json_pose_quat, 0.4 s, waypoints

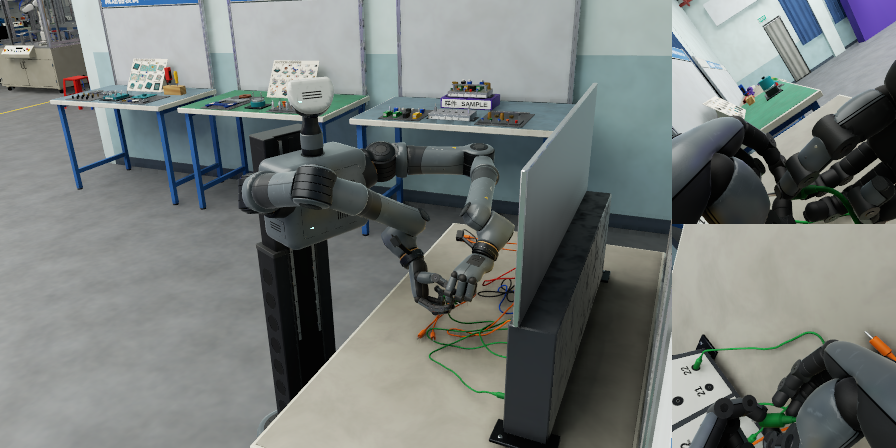R 538 44 143, 96 27 -10, 3 -43 -90, 22, tips 17 27 123, 25 66 124, 6 65 124, -13 40 66. L 563 38 139, 0 -36 -93, -32 88 -34, 0, tips 16 -33 107, 25 -55 109, 6 -45 64, -14 -42 56. Base. Camera 1465 -948 921, -75 54 -39, 60 80 -6
{"right": {"position": [0.538, 0.044, 0.143], "rotation": [0.436, -0.673, 0.311, -0.510], "gripper": 0.022, "thumb": [0.017, 0.027, 0.123], "index": [0.025, 0.066, 0.124], "middle": [0.006, 0.065, 0.124], "ring": [-0.013, 0.040, 0.066]}, "left": {"position": [0.563, 0.038, 0.139], "rotation": [0.030, 0.161, -0.970, 0.181], "gripper": 0.000, "thumb": [0.016, -0.033, 0.107], "index": [0.025, -0.055, 0.109], "middle": [0.006, -0.045, 0.064], "ring": [-0.014, -0.042, 0.056]}, "base": [0.000, 0.000, 0.000]}

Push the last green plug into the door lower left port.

{"right": {"position": [0.540, 0.045, 0.143], "gripper": 0.018, "index": [0.025, 0.067, 0.125], "middle": [0.006, 0.066, 0.125], "ring": [-0.013, 0.039, 0.067]}, "left": {"position": [0.563, 0.039, 0.139], "thumb": [0.018, -0.042, 0.103], "index": [0.024, -0.046, 0.104], "middle": [0.006, -0.045, 0.063], "ring": [-0.013, -0.042, 0.057]}}
